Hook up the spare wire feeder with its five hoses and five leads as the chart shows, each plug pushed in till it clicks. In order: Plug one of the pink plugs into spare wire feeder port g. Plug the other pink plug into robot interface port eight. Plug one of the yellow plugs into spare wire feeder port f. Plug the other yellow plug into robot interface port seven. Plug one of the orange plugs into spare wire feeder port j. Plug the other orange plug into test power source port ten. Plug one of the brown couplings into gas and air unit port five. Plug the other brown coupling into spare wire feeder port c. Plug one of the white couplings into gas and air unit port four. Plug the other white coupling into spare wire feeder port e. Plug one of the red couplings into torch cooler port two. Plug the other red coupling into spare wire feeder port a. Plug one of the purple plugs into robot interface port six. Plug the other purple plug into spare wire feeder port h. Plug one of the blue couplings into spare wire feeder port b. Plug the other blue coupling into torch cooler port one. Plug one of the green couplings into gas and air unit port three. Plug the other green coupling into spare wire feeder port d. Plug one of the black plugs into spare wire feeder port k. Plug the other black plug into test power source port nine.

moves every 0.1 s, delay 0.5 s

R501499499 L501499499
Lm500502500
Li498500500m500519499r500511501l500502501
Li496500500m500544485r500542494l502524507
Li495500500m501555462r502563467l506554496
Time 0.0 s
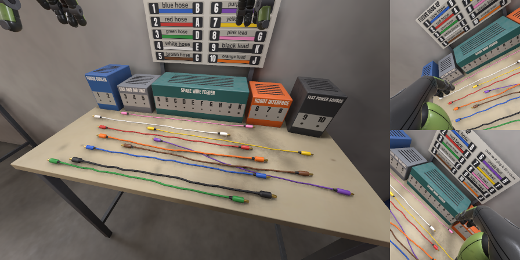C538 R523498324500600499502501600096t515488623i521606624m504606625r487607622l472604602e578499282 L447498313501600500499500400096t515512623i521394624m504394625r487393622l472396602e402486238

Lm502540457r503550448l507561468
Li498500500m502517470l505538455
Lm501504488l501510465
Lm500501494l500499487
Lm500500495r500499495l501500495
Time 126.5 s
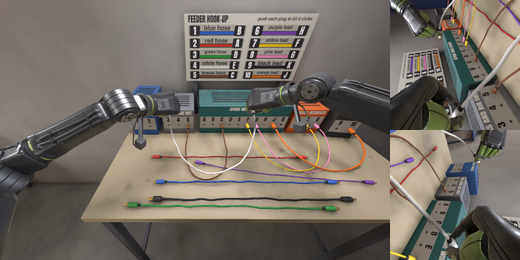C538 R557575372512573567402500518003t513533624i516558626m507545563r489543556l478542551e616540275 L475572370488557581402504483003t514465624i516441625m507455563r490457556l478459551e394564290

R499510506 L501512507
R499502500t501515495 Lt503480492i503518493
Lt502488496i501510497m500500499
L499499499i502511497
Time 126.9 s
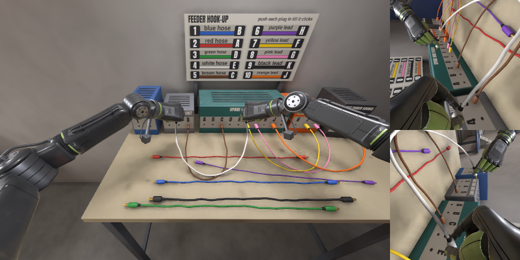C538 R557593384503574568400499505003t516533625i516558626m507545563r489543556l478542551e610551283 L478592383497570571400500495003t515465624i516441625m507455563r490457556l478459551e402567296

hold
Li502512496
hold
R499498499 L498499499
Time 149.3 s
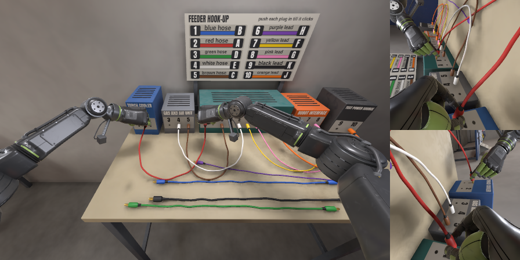C538 R512597387500573568400499500004t517533624i516559625m507545562r490543556l478542551e585562300 L442597383502573568400500502004t516467624i516441625m506455562r490457556l478458551e388567284

hold
Lt501488496m500500501
hold
R501501500499500500500 L501501499
R501510504496499500500 L500511501497501500500e506501506
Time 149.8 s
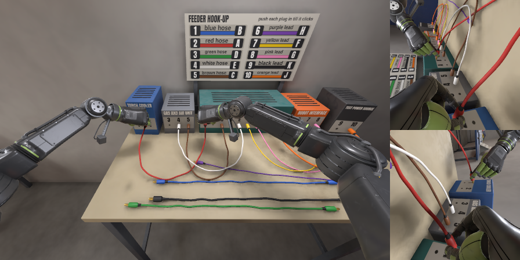C538 R512597387500573568400499501004t516533624i516559625m507545562r490543556l478542551e585562300 L442597383502573568400500502004t516467624i516441625m506455562r490457556l478458551e388567284

R502520507493499500500 L499520504495501500500
R502523509493499500500 L498522507495501500500
R502520509494499501500 L499521507495501500500
R501515509 L500515507
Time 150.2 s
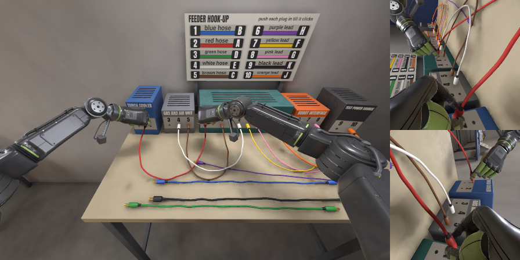C538 R512597387500573568400499500004t516533624i516559625m507545562r490543556l478542551e585562300 L442597383502573568400500502004t516467624i516441626m506455563r490457556l478458551e388567284

R501511507499500500500 L501510507
R500504503 L501505504
R501500500
hold
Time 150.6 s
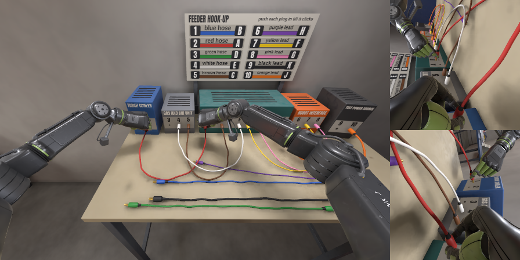C538 R513606390499579561400499499004t516533624i516559625m507545562r490543556l478542551e580565302 L441606385503578563400501503004t516467624i516441626m506455563r490457556l478458551e392568287

hold
Lt500488496
hold
hold
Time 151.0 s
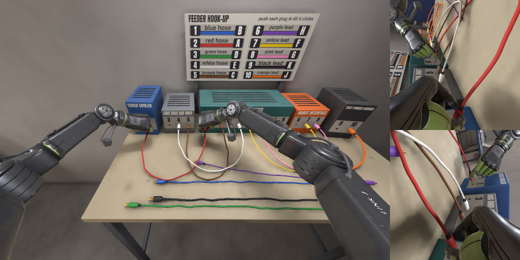C538 R513610393498580560400499499004t516533624i516559625m507545562r490543556l478542551e575568303 L441611388503579562400501504004t516467624i516441626m506455563r490457556l478458551e396571290

hold
hold
Rt499512496i502487495
L501498499
R500499500501499500500 L502498501499499501500
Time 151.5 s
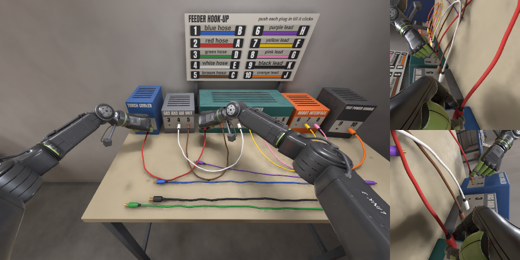C538 R513610393498580560400499499004t516533624i516559625m507545562r490543556l478542551e575568303 L441611388503578562400501503004t515467624i516441626m506455563r490457556l478458551e396571290

R500500502502498500500 L502498503
R501500503 L502498504500499500500
R501499504 L501499504
R501498504 L501499504
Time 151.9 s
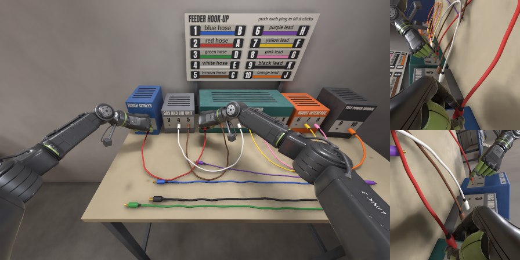C538 R513610393498580560400499499004t515533624i516559625m507545562r490543556l478542551e575568303 L441611388503578562400501503004t515467624i516441626m506455563r490457556l478458551e396571290

R501498504t502513496 L501498504
Rt501516495i503485495
Rt501520493i503482493 Li502513495
Rt500522492i503480492 Lt501486496i503515495
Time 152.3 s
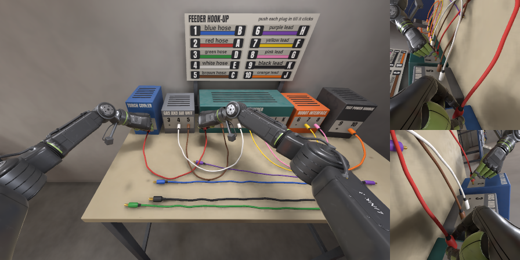C538 R512610395497579561400499497004t514533624i516559625m507545562r490543556l478542551e573569303 L441610390502579561400501502004t515467624i516441626m506455563r490457556l478458551e397570291

Rt501525490i504477490
Rt501528488i505474487 Lt501482494i503518493
Ri505474488 Lt501479492i503521491
R502499500 Lt502476490i504524489
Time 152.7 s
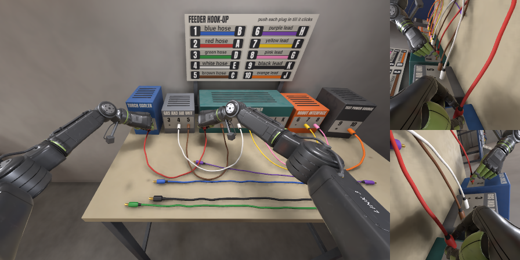C538 R512610396497579561400499497004t516533624i517558625m507545562r490543556l478542551e571569305 L441610392502579561400501502004t515467624i516441626m506455563r490457556l478458551e399570293

R502498494t501527489 Lt502475490i504525489
R502499489 Lt501482493i502519492
R501499490t502522492i504478490 Lt501479492i504521491
Rt501514496i502485495r500501500 Lt502476490i505524489
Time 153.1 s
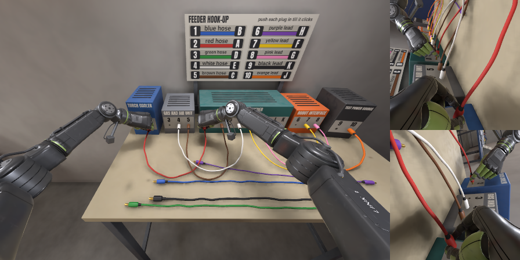C538 R512610396497579561400499497003t516533624i516558625m507545562r490543556l478542551e571569305 L441610392502579561400501502003t516467624i516441626m506455563r490457556l478458551e399570293

Rt501511497i502488496 Lt502474489i505527488
Li505527487
Rt502512496 Lt502473489
hold
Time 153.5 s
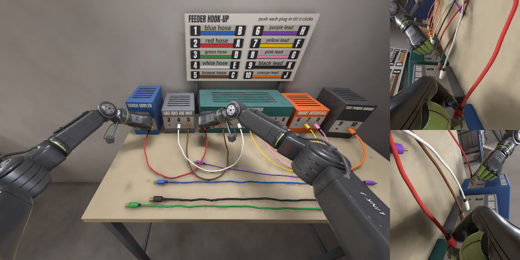C538 R512610393497579561400499497003t514534624i516559625m507545562r490543556l478542551e574569303 L441610391502579561400501502003t516466624i516441625m506455563r490457556l478458551e399570292

hold
hold
hold
R501499501498503500500
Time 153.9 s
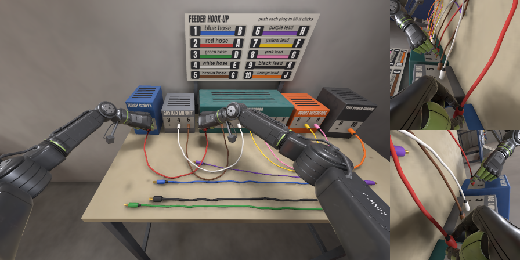C538 R512610393497579561400499497004t514533624i516559625m507545562r490543556l478542551e575569303 L441610391502579561400501502003t516466624i516441625m506455563r490457556l478458551e399570292

R501499502497505500500
R500499502497504500500 Lt502481493i503520492
R501499501 Lt501485495i502517494m500500499
R501499502 Lt501486495i502515494
R501499503 Lt501489496i501513495
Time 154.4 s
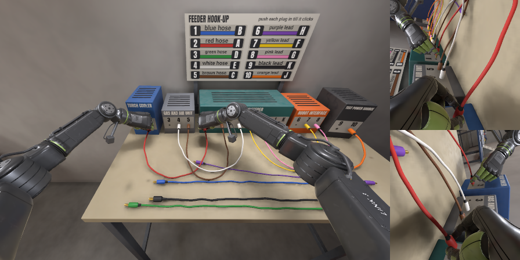C538 R512610393498579561400499498004t514533624i516559625m507545562r490544556l478542551e575569303 L441610391502579562400501502003t515466624i517441626m506455563r490457556l478458551e399570292

R501499504
R501498504
R501498502 Lm500500501
Rt502514496i503486495 Li502512496
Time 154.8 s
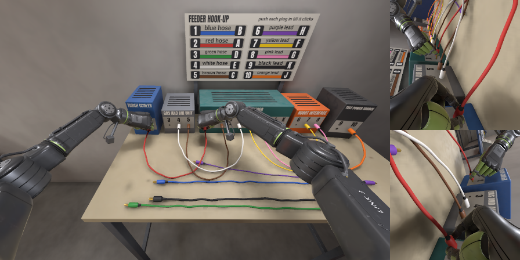C538 R513610394501581558400499502004t514533624i516559625m507545562r490544556l478542551e573568304 L441610391502579561400501502003t516466624i516441626m506455562r490457556l478458551e399570292

Rt502517494i503483493
Rt502519493i503481492
Rt502522492i503478491
Rt503525490i505476489
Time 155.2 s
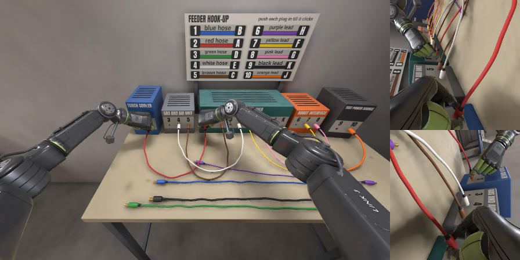C538 R513610397500582558400499502004t515533624i516559625m507545562r490544556l478542551e570568304 L441610391502579562400501502004t515467623i516441625m506455562r490457556l478458551e399570292

R501499499502499500500t502522492i502478491 Lt501486496i501514495
R502499498507497500500t501518494i500483493e508502498 L499499499505502500500t501485496i502515495
R504500498512496500500t502522492i501479491 L498500499510503500500
R502500500513495500500t503526489i499476488 L498500502511503500500t501483495i503517494
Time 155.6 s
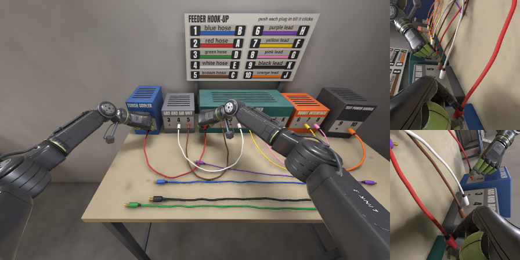C538 R513610397500581558400499502003t515533624i516558625m507545562r490544556l478542551e570568304 L441610391502579562400501502004t516467623i517441626m506455563r490457556l478458551e399570293

R503499505512496500500t505529487i504473486 L500500505509503500500t502480492i503521491
R503498509508498500500t505532485i506470484 L501499508506502500500t502477491i503524489
R504499510t504533484i507469483 L501498509t502475489i504528487
R504498512t502532485 L501499511t502472487i504531484
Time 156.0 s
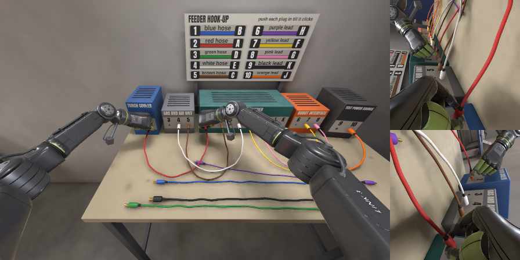C538 R513610397499577563400499500003t515533624i519558626m507545562r490544556l478542551e572568304 L441611391503576565400500504004t516466624i516441626m506455563r490457556l478458551e398571292

R504498513t501531485 L501499513t502470485i504534482
R504499511 L500499511
hold
R504499509501501500500
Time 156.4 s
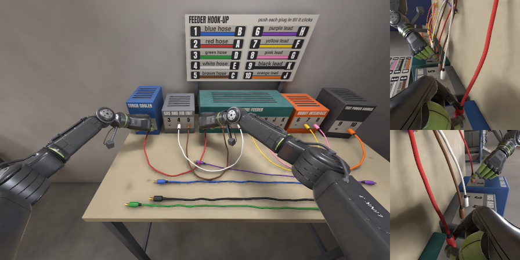C538 R513611399496569573400500494002t518534624i516558625m507545562r490544556l478542551e575572303 L441611394505569572400500508002t517465624i519441626m506455563r490457556l478458551e398574291

hold
hold
R503499503t500524490i505475488 L501499503t501477491i505526488
R501499499t500508497i502491497 L502499498t500492498i501509497
